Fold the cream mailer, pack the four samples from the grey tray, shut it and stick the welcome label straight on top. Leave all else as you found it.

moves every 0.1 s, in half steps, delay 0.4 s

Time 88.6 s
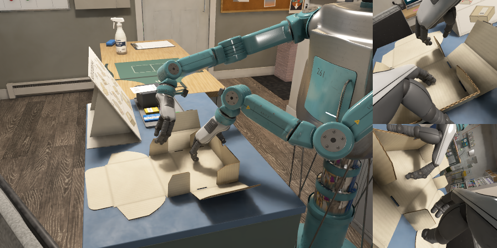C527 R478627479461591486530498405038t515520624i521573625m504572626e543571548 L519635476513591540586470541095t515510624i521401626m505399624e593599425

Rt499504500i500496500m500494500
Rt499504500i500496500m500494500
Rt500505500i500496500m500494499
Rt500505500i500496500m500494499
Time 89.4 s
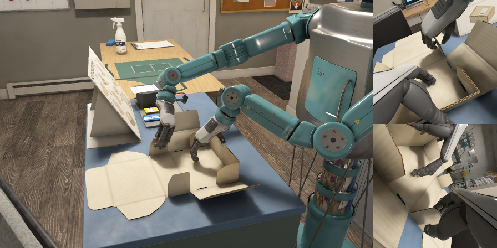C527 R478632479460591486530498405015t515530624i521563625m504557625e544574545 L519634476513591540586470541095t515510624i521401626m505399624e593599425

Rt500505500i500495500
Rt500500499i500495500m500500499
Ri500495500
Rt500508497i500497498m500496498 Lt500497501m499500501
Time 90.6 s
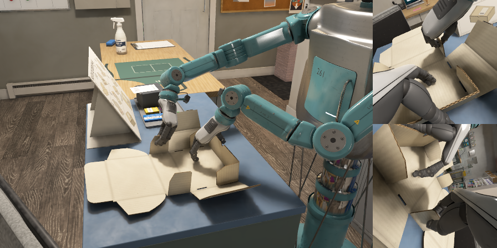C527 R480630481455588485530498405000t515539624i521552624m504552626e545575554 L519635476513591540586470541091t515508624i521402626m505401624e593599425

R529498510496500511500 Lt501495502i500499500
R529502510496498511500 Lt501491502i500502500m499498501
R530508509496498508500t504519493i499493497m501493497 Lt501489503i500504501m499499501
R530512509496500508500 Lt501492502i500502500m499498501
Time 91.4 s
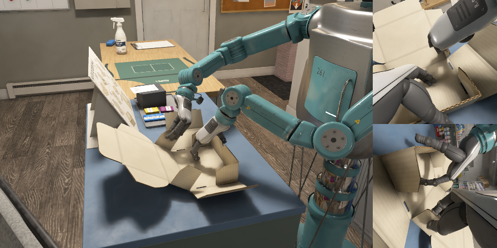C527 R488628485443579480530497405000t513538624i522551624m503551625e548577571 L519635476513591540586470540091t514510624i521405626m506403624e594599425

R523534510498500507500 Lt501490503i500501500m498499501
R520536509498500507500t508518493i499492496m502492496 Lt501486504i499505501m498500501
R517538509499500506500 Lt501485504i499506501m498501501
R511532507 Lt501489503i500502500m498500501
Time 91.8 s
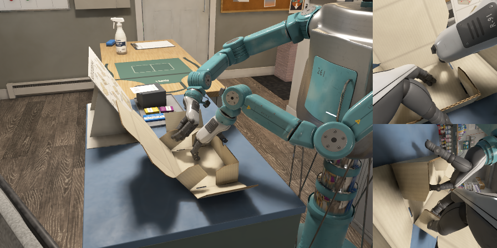C527 R493630486437574478530497405000t512539624i521551624m503551625e551578577 L520635476513590540586469540096t514513623i521402626m506401625e594599425

Lt501490503
Lt501492502i500498499
Li500498500m499500501
Lt501495502i500497500
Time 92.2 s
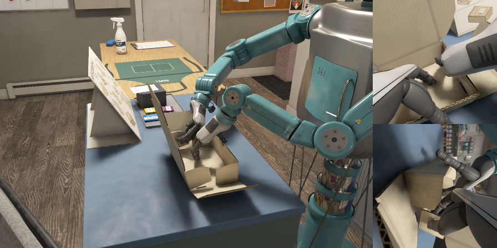C527 R497633487432569476530496405000t513539624i521552624m505552625e555582581 L520634477513590541587470540091t514510624i521407627m506400625e594599425

R498512504502502496500t508517494m500491496 Lt501497501i500497500
R499504508504506492500 Lt501497501i500498499m498498500
R503506510503508495500 Lt501492502i500500499
R507514509502506499500 Lt501488503i500503500m498500501
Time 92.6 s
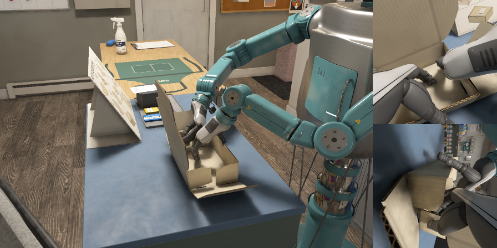C527 R497634487432569476530496405000t513539624i521552624m505552625e555582581 L520634476513591540587470540090t514508624i521405626m506402625e594599425

R512520508500502503500 Lt501487503i500503501
Lt501492502i500501500m498498501
Rt508518493m500490495 Lt501495502i500499500
Lt501497501i500497500m498498501
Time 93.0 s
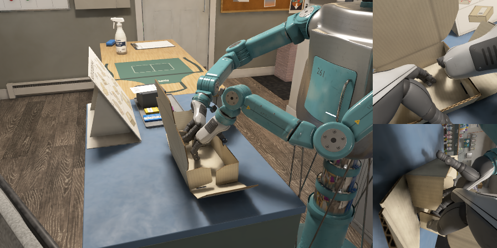C527 R497633488432570479527497404000t514539624i521551624m505552626e556583582 L519635476513590541586469540093t514511623i521403626m506403624e593599425

Lt501496501i500497500
Lt501493502i500499500
R504510505499502506500 Lt501491502i500503500m499499501
R504512505497502515500 Lt501493502i500502500m499498501
R507514505495500519500 Lt501495502i500499500m498497501
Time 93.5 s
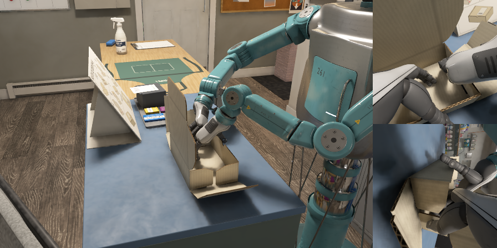C527 R499635489431569478527497404000t515539624i521551624m504552626e558585583 L520635476513590540587470540094t514511623i521403626m506402625e594599425

R504512505494500518500
R504512505495500517500i499493497 Lt501495502
R504512505496502514500 Lt501490503i500502500m498498501
R504514505497502510500 Lt501486504i500505501m498500501
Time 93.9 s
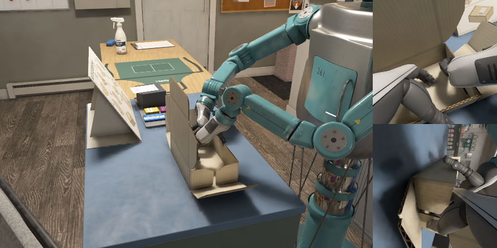C527 R499635489426563477527497404000t515539624i521551624m504552626e560587583 L520635476513591540586470540091t514510624i521404626m506403625e593599425

R504514505498500507500 Lt501484504i500505501
R504516505499500506500m501489494 Lt501486503i500503500
Lt501490503i500500499
Lt501493502i500497500m499500501
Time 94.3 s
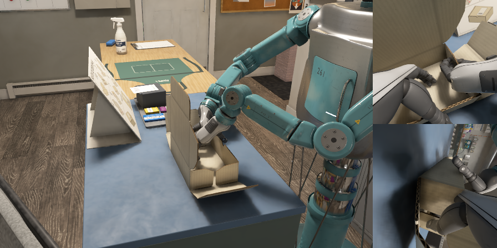C527 R499635489419553475527496404000t515539624i521551624m504553626e565593584 L520635476513590541587470540093t514511623i521405627m506402625e594599425

Ri499493498m499488493 Lt501496501i500496499m499499500
R504516505501500504500 Lt502495501i500497499
Lt501495501i500498499
Lt501496501i500498500m498497501
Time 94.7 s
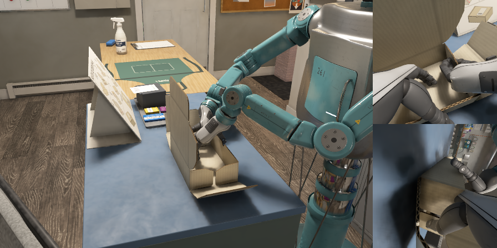C527 R499635489419553475527496404000t516539624i521551624m506552626e565593584 L520635476513591540587470540089t514508624i521407626m506402625e594599425

L509494495499502496500t500498501i500498500e495496491
L523458494493504498500t500500501i500496499m498494501e494490482
L533428487486510501500t500503500i500493499m498494501e489482473
Rm502490495 L537422479479518506500t500504499i500493499m500495500e483468460
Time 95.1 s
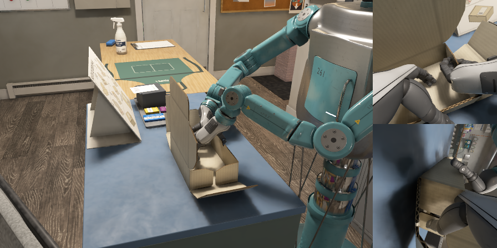C527 R499635489419553475527496404000t516539624i521551625m502552626e565593584 L519635476513590540586469540091t515509624i521403626m506403624e593599425

L535434470473522508500e478454443
L533440464471524508500e475440436
L533442461471524508500m500499500e476434435
L534442456472526510500e486442440
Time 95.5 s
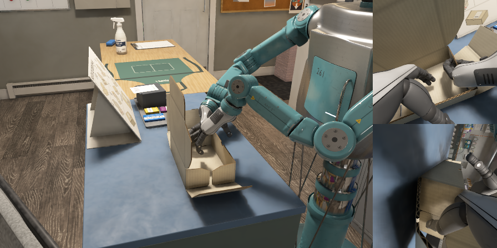C527 R499635489419553475527496404000t516539624i521552625m503551626e565593584 L525625474514593533589473538096t515510624i521396625m504396626e593598422

R501516504 L532450441477526510500e509460434
L531462420486528511500e537476415
L527472402493530513500e563482396
L524480395498530514500e582488394
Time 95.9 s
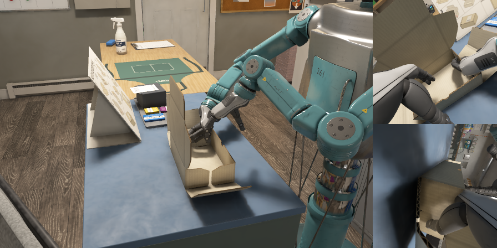C527 R499635489419553475527496404000t516539624i521552625m503551626e566593584 L531613466510599512596487527096t515512623i521396625m504394625e588587409

Rt505518493m502490494 L522482393501528514500e597490403
L522484393500528513500
L522484393500528513500
L522486393501528514500
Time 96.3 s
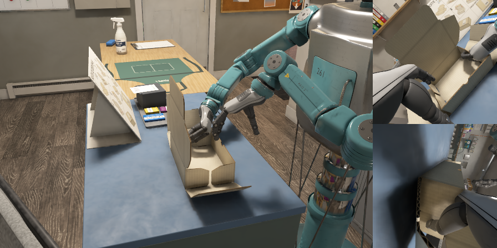C527 R499635489419553475527496404000t516539624i521552625m503551626e566593584 L537606448501600501600499507096t515512623i521396625m504394625e595581392

L519504395501530512500
L514528402502532509500
L511550407502534506500
L509564411501534504500
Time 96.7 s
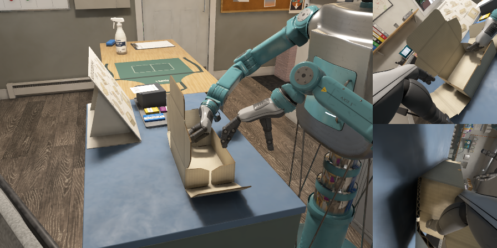C527 R499635489419553475527496404000t516539624i521552625m504551626e566594585 L541602426492600502599509487096t515512623i521396625m504394625e616577373

L507570413501532504500
L506570414501532504500
L503554433501526504500
L502528468
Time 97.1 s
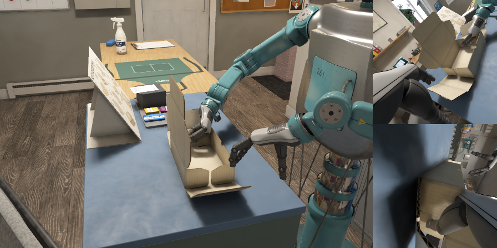C527 R499635489419553475527496404000t516539624i521552625m504551626e566594585 L544609406487599506592515465096t515512623i521396625m504394625e637569364

hold
Rt504518493i500494497m501489493
L498500501500502500500
hold
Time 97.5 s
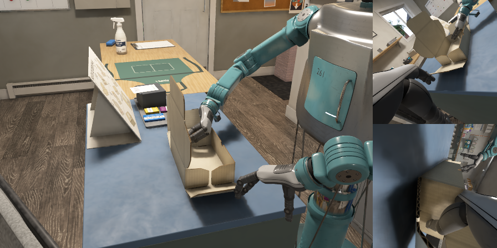C527 R499635489419553475527496404000t516539624i521552625m504551626e566594585 L545621391485598510583518448096t515512623i521396625m504394625e642569363

hold
L483532508499504498500
L467560513499508498500
L463566511499510498500
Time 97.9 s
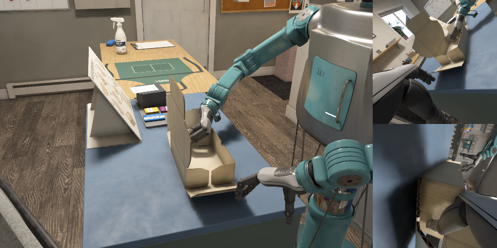C527 R499635489419553475527496404000t516539624i521552624m504551626e566594585 L545621391485598510583518447096t515512623i521396625m504394625e642569363

L470550511500508500500
L481528521501504504500
L486508531502502506500
L490490533504502505500
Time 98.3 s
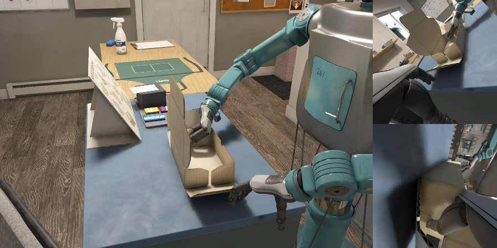C527 R499635489419553475527496404000t516539624i521552624m504551626e566594584 L541629392486599510581517443096t515512623i521396625m504394625e637574365

L491480530502504503500
L491472525502506503500e490490497
L490468523502508503500
L491466520502508503500
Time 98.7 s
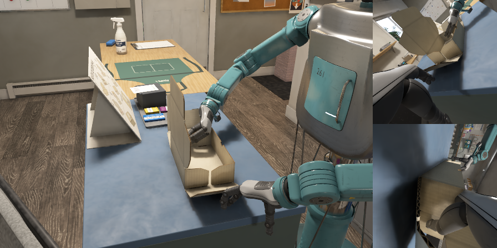C527 R499635489419553475527496404000t516539624i521552624m504551626e566594585 L537633398484598512578520441096t515512623i521396625m504394625e632580369

L490468523502508503500
L489468524500510500500
L488470527499510498500
Rt503517493 L487472528498510497500
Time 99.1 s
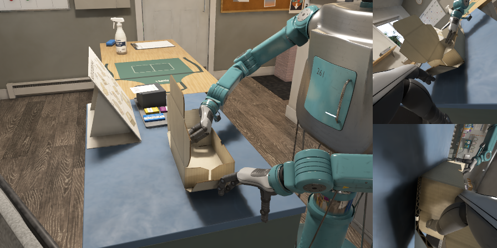C527 R499635489419553475527496404000t516539624i521552624m504551625e566593585 L536628402483597514575523438096t515512623i521396625m504394625e631578368

L487474528498512497500
L485474530496512495500
L485476532496512495500
L486480534493512495500i501497499
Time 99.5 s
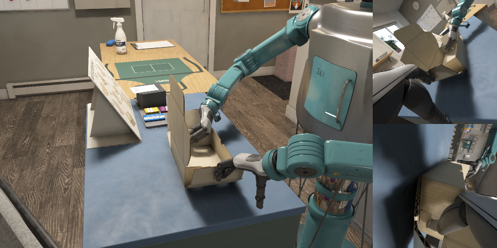C527 R499635489419553475527496404000t516539624i521552624m504551625e566593585 L534621408484597515571523433096t515512623i521396625m504394625e627577369

L485482535493512495500i501496499
L484484538492512493500i501495499
L484488538492512493500
L484490538492512493500
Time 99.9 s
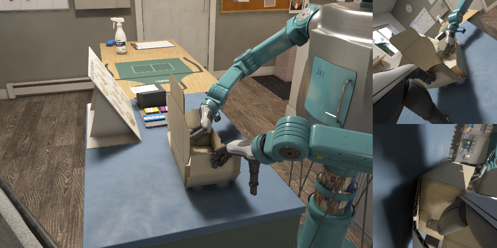C527 R499635489419553475527496404000t516539624i521552625m504551625e566593585 L531616414488598514565518427096t515512623i521397625m504394625e621576371

L483492539493512495500
L484496541492510493500i501497499
L484500541491510495500
L485504540491508495500
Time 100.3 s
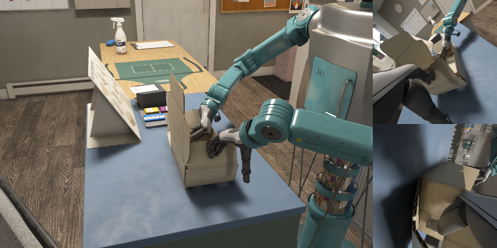C527 R499635489419553475527496404000t516539624i521552625m504551625e566593585 L528613421493599509559511420096t515512623i521394624m504394625e612575374

L487504538491506495500
L493504526i500498499e477490516
L496502511
hold
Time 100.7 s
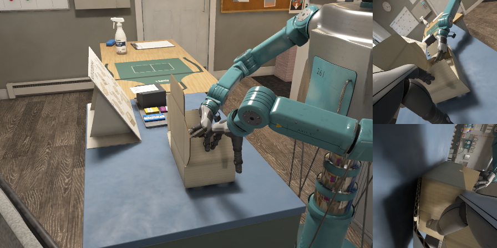C527 R499635489419553475527496404000t516539624i521552625m504551625e566594585 L525612429498600503554504416096t515512623i522393624m504394625e604574379

Li500497499
hold
hold
hold
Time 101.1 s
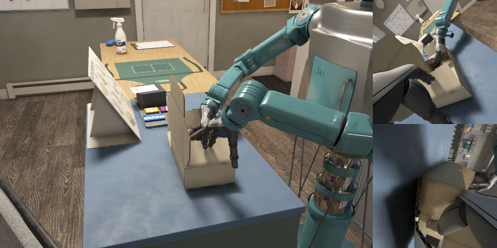C527 R499635489419553475527496404000t516539624i521552624m504551625e566593584 L524613433500600500552500415096t515512623i521395625m504394625e599573383

L493506511495504497500t500498501i500501501m500503500
L489512521489506493500t500496501i500505501m500505500
Rt502517494m501489493 L485514527485508491500t500495501i500506501m500505500
L489516524487508493500t500494501i501507501m500505500
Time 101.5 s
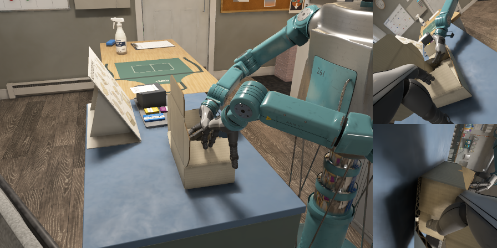C527 R499635489419553475527496404000t516539624i521552624m504551625e566593584 L524613433500600500552500415096t515512623i521394624m504394625e599573383

L491520520488508494500i501506500m500505500
L491522517491508495500i501505500m500505500
L490522516491508495500i500504500m500505500
L491524515491506495500t500499500i500505500m500505500
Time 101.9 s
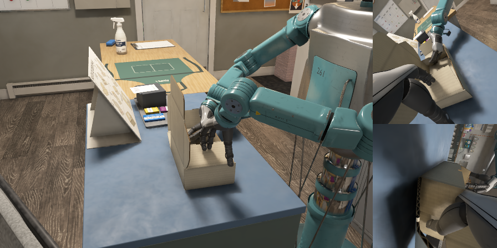C527 R499635489419553475527496404000t516539624i521552624m504551625e566594584 L522615437504600493548492413094t515508624i520400625m504399625e595572387

L492524512492506496500i500505500m500505500
L493524511493506498500t500499499i500505500m500505500
L493524508493506498500t500497499i500505500m500505500
L495524507t500496500i500505500m500505501
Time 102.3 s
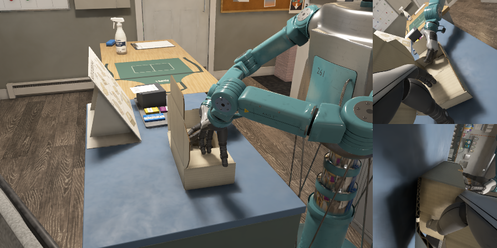C527 R499635489419553475527496404000t516539624i521552624m504551625e566594584 L521619440507599486543485411082t515503626i521407625m504406625e590571393

L497526502499504498500t500495500i500505500m500505501
L497530500503504500500t500495500i500505500m500505501
L498530497504506502500t500495500i500505500m500505501
L498528494504506502500t500495500i500505500m500505500
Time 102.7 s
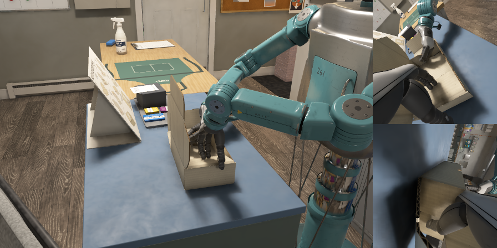C527 R499635489419553475527496404000t516539624i521552624m504551625e566594584 L520623442508598481539480410072t515501624i521413625m504415624e587572397

L498524491504504502500t500495500i500505500m500501500
L498520491507504502500t500495500i500505500m500499500
L498518491507504502500t500495500i500505500
L498516491507504502500t500495500i500505500m500499500
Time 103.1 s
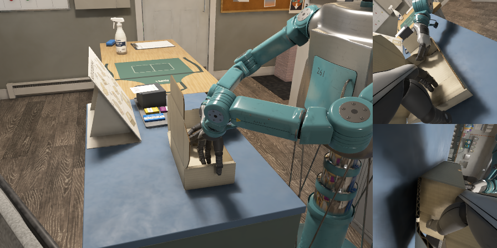C527 R499635489419553475527496404000t516539624i521552624m504551625e566594584 L519629442506598483536482408058t515494624i521420625m504423625e587575399

L499514493506504501500t500495500i501500500
L499510493506504501500t500495500i500499500
L499508493505504503500t500495500
L499508493505502503500t500495500
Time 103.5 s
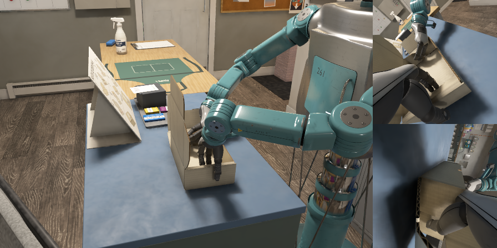C527 R499635489419553475527496404000t516539624i521552624m504551625e566594584 L519632440504599487534487407051t515489624i521425625m504421625e588577399

L501508492506502501500t500495500
L499508493506502501500t500495500
L499508493504504502500t500496500
L498506494504502502500t500496500
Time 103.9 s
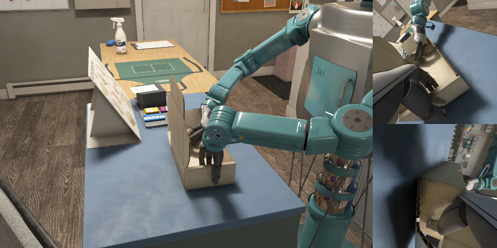C527 R499635489419553475527496404000t516539624i521552624m504551625e566594584 L519634439502600492531491405046t515483624i521424625m504421625e589578398

L499504496506502501500t500496500
L499504496t500496500
L496506498504502502500t500496500i500501500
L493510498504502502500t500496500i500501500
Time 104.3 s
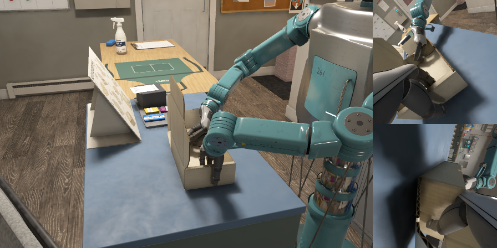C527 R499635489419553475527496404000t516539624i521552624m504551625e566594584 L519635438501600496529496404040t515477625i521424625m504421625e590580398

L494508499507500502500t500496500
L496504498507500502500t500496500i500501500
L499500498510500503500t500496500
L499500498510500503500
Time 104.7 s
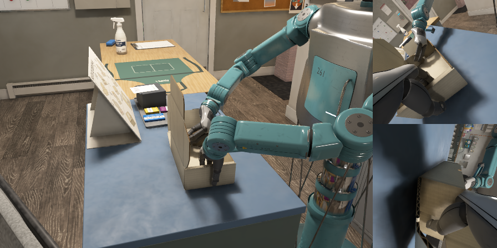C527 R499635489419553475527496404000t516539624i521552624m504551625e566594584 L518636438500600500528500404036t516473625i521423626m504421625e590580398

L500498497510500503500t499497500i500501500
L499496498510500503500t499497500
L499496498508500504500t500496500
L499496498507500502500t500496500
